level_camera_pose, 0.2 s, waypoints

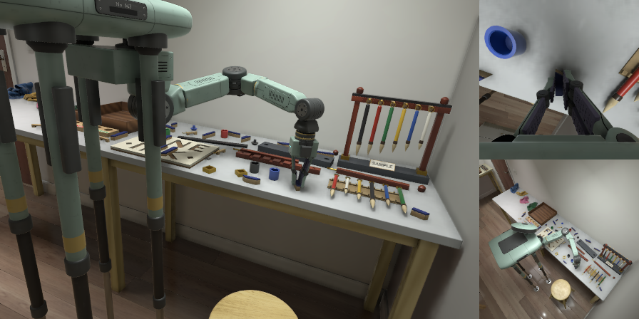R 233 413 921, 0 100 0, 100 0 3, 13. Base. Camera 1243, 3 36 93, 100 -8 0
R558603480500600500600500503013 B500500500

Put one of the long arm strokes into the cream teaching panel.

R558602480500600500600500503000
